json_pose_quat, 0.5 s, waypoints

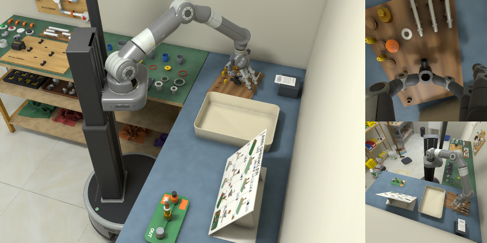R 663 322 69, 2 -3 -100, 70 -71 4, 28, tips 0 -27 158, 30 113 166, 0 24 160, -30 114 166. Base. Camera 337 -1371 1413, 0 70 -71, 100 -1 0
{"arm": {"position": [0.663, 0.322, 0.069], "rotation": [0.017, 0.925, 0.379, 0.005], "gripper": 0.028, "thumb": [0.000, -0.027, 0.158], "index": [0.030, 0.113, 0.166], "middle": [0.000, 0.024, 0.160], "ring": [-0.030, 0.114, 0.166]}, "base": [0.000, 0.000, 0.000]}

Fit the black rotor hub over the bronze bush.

{"arm": {"position": [0.659, 0.312, 0.085], "rotation": [0.017, 0.925, 0.379, 0.004], "gripper": 0.013, "thumb": [0.000, -0.019, 0.155], "index": [0.030, 0.103, 0.172], "middle": [0.000, 0.011, 0.155], "ring": [-0.030, 0.112, 0.168]}}
